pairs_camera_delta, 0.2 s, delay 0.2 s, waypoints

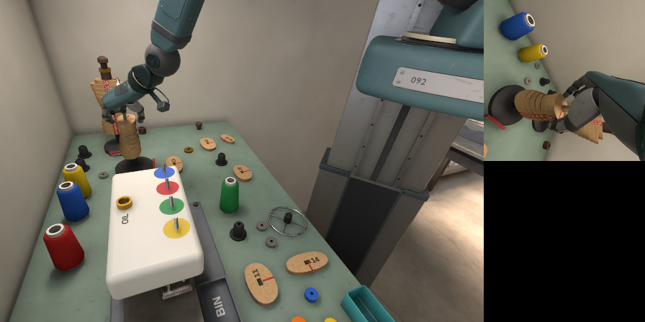R -326 -116 687, -22 43 88, -96 9 -28, 39, tips 15 10 125, 15 83 125, 7 44 67. Base. Camera 478, 7 -84 -54

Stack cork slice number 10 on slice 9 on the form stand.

position x=+0 y=+0 z=-1 grip=+1 thumb thumb_x=+0 thumb_y=+0 thumb_z=+0 index index_x=+0 index_y=+1 index_z=+0 middle middle_x=+0 middle_y=+0 middle_z=+6 | base forward=+0 left=+0 turn_left=+0.1
